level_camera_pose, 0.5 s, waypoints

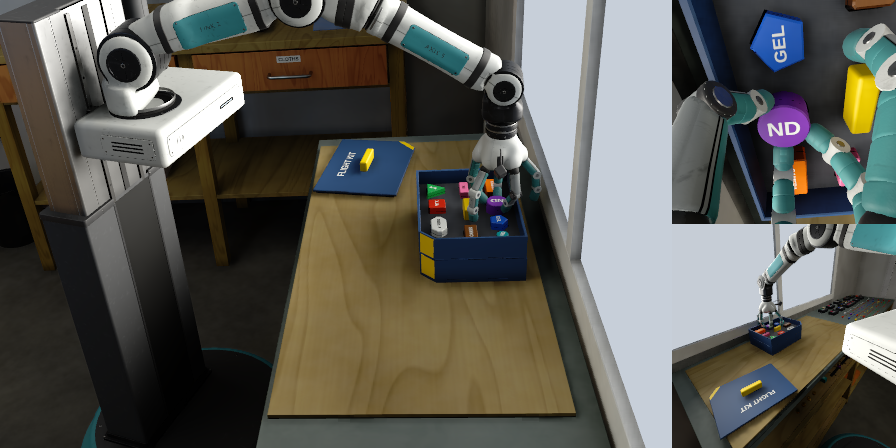R 263 807 1394, -2 100 3, -44 -4 90, 36, tips 0 -26 148, 72 -24 147, 15 21 148, -15 20 148, -72 -23 147. Base. Camera 1708, -4 52 86, 100 8 0
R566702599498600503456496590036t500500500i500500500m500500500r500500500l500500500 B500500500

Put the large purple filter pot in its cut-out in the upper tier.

R566703599498600503456496590035t500487499m504506500r495507499
